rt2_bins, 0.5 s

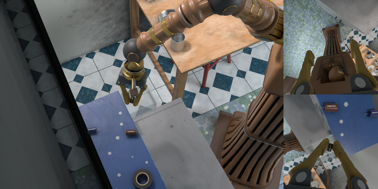R 393 -594 343, 32 5 -95, 11 -99 -1, 11. L 360 -52 508, 0 1 -100, 0 -100 -1, 100. Camera 900 -374 1430, -44 -16 -88, -34 94 0

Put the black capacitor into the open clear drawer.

0 113 135 72 126 134 103 235 128 128 128 128 128 128 0
